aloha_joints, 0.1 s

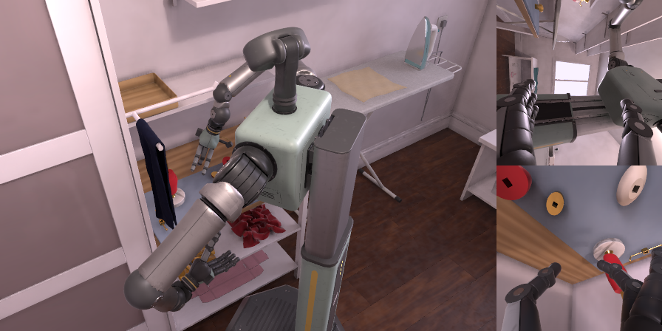R joints 97 56 -119 124 -49 -26 36, 500 -214 899, 38 15 -91, -39 92 -1, 56, tips 0 -38 145, 23 102 129, 0 36 146, -23 102 129. L joints 39 57 -113 91 -2 81 -156, 195 139 865, -32 -90 30, 19 25 95, 126, tips 0 76 145, 23 -74 147, 0 -74 147, -23 -74 147. Torso joints 768. Base. Camera -319 948 2004, 35 -69 -63, -90 -44 -2
[0.684, 0.987, -1.972, 1.590, -0.030, 1.410, -2.731, 1.00, 0.000, 0.076, 0.145, 0.023, -0.074, 0.147, 0.000, -0.074, 0.147, -0.023, -0.074, 0.147, 1.685, 0.976, -2.071, 2.164, -0.862, -0.446, 0.628, 0.44, 0.000, -0.038, 0.145, 0.023, 0.102, 0.129, 0.000, 0.036, 0.146, -0.023, 0.102, 0.129, 0.768, 0.000, 0.000, 0.000]

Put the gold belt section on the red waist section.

[0.687, 0.990, -1.973, 1.596, -0.031, 1.408, -2.730, 1.00, 0.000, 0.076, 0.145, 0.023, -0.074, 0.147, 0.000, -0.074, 0.147, -0.023, -0.074, 0.147, 1.661, 0.878, -2.078, 2.196, -1.035, -0.589, 1.124, 0.45, 0.000, -0.038, 0.145, 0.023, 0.102, 0.130, 0.000, 0.037, 0.146, -0.023, 0.102, 0.129, 0.767, 0.000, 0.000, 0.000]
